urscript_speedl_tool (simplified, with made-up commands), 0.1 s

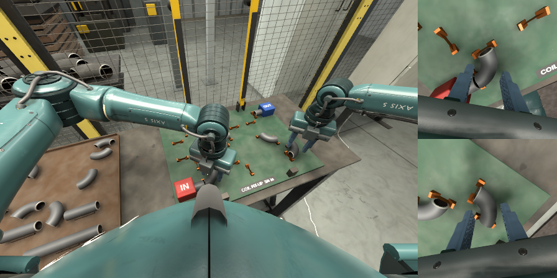R 307 423 336, -1 100 -1, 90 1 -43, 41. L 9 422 227, 0 100 0, 90 0 -43, 41. Base. Head 0 49. Camera 472, 0 76 66, 100 0 0

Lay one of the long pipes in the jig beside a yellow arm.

right: speedl(in_tool([-0.025, 0.013, -0.027, 0.00, 0.00, 0.00]), a=5)
right: rq_move(160)
left: speedl(in_tool([-0.077, -0.214, -0.067, -0.02, 0.01, -0.87]), a=5)
left: rq_move(160)
set_base([0.000, 0.000, 0.00])
set_head([0.00, 0.00])
